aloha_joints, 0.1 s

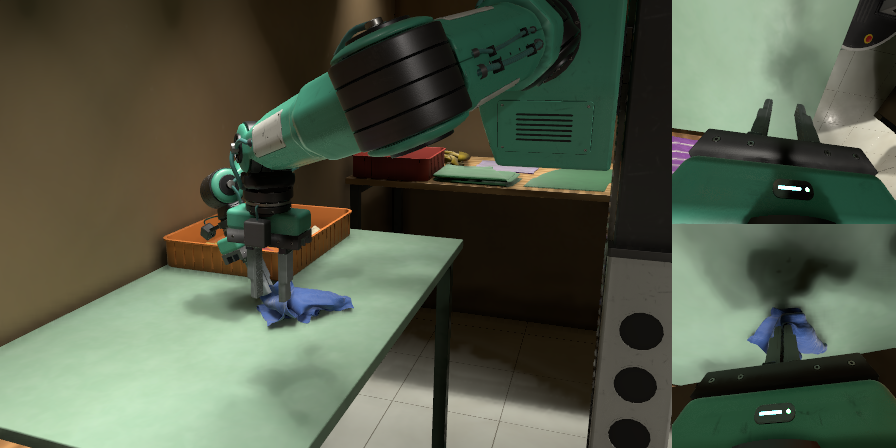R joints 71 -10 -106 47 -74 81 -121, 542 131 47, -41 0 -91, -7 -100 3, 2. L joints 45 82 -67 128 71 -76 -43, 391 398 155, 1 0 -100, -100 0 -1, 34. Torso joints 746. Base. Camera -27 1189 489, 36 -90 -26, -93 -37 -1
[0.784, 1.435, -1.178, 2.235, 1.235, -1.322, -0.750, 0.31, 1.243, -0.175, -1.844, 0.818, -1.300, 1.422, -2.111, 0.02, 0.746, 0.000, 0.000, 0.000]

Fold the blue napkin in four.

[0.790, 1.400, -1.176, 2.227, 1.227, -1.344, -0.758, 0.31, 1.247, -0.132, -1.835, 0.887, -1.310, 1.369, -2.086, 0.03, 0.746, 0.000, 0.000, 0.001]
